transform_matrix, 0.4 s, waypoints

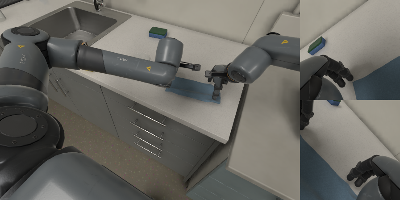R 609 30 32, 1 -1 -100, 93 36 0, 75, tips 17 2 124, 28 93 125, 6 93 125, -13 41 66. L 574 207 31, 0 4 -100, -94 -35 -1, 71, tips 17 -4 124, 28 -92 125, 6 -91 124, -13 -41 66. Camera 115 38 489, 53 31 -79, 50 -87 0
right matrix: -0.359 0.933 0.007 0.609 0.933 0.359 -0.006 0.030 -0.008 0.004 -1.000 0.032; gripper: 0.075; thumb: 0.017 0.002 0.124; index: 0.028 0.093 0.125; middle: 0.006 0.093 0.125; ring: -0.013 0.041 0.066
left matrix: 0.347 -0.938 0.000 0.574 -0.937 -0.347 0.035 0.207 -0.033 -0.012 -0.999 0.031; gripper: 0.071; thumb: 0.017 -0.004 0.124; index: 0.028 -0.092 0.125; middle: 0.006 -0.091 0.124; ring: -0.013 -0.041 0.066

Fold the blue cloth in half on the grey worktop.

right matrix: -0.360 0.933 0.007 0.609 0.933 0.360 -0.006 0.029 -0.008 0.005 -1.000 0.021; gripper: 0.069; thumb: 0.017 0.007 0.124; index: 0.028 0.090 0.125; middle: 0.006 0.089 0.124
left matrix: 0.347 -0.938 -0.006 0.573 -0.937 -0.347 0.032 0.207 -0.032 -0.006 -0.999 0.015; gripper: 0.073; thumb: 0.017 -0.003 0.124; index: 0.028 -0.091 0.124; ring: -0.013 -0.041 0.067
